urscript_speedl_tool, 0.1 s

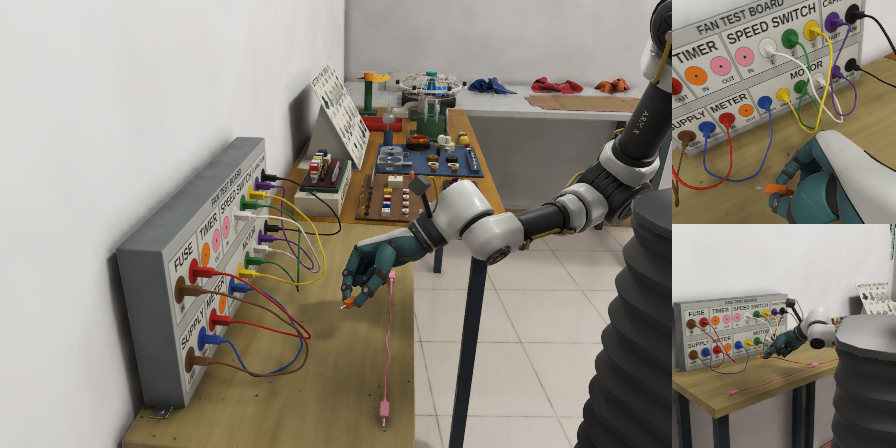R 30 463 732, -45 65 -61, -72 14 68, 1, tips 16 35 125, 16 59 125, 7 44 67, -10 42 59, -21 41 54. Base. Camera 532, 0 42 91, 100 0 0

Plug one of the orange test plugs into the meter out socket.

speedl(in_tool([0.053, 0.036, 0.028, -0.42, 0.12, 0.60]), a=5)
rq_move(255)
set_thumb([0.000, 0.000, 0.000])
set_index([0.000, 0.000, 0.000])
set_middle([0.000, 0.000, 0.000])
set_ring([0.000, 0.000, 0.000])
set_little([0.000, 0.000, 0.000])
set_base([0.000, 0.000, 0.00])
